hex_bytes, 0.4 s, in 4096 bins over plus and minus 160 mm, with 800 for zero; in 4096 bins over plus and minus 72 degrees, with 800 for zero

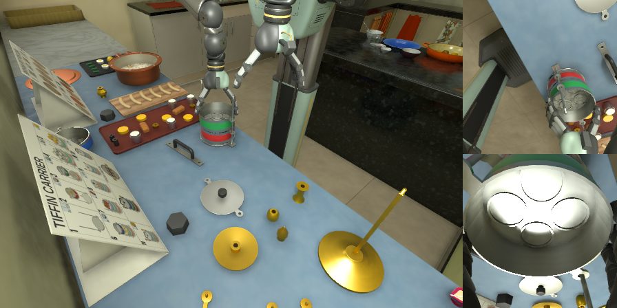R -45 474 782, 1 98 -18, 99 1 16, 126, tips 0 -77 144, 23 70 147, 0 72 146, -23 70 148. L 104 275 595, 0 100 1, -98 0 -18, 126, tips 0 85 139, 23 -84 140, 0 -84 140, -23 -84 140. Base. Camera 1456, 1 67 75, 100 -2 0

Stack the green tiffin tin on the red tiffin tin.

80D7FE84880080080000080074D7BE8008627E780088C7D480084E7EF800800800800800800000800800800800800800800800800800800800800800800
